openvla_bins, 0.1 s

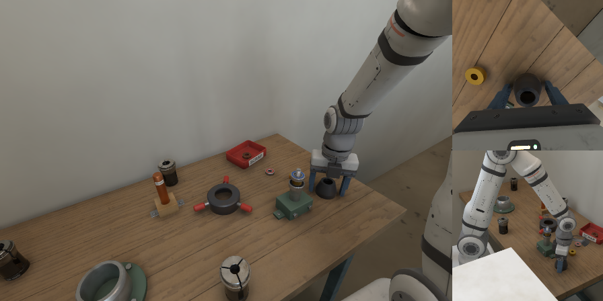R 297 114 623, 7 84 53, 94 11 -31, 73. Base. Camera 468, -7 -84 -54

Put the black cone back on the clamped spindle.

128 128 128 128 128 128 76 128 128 128
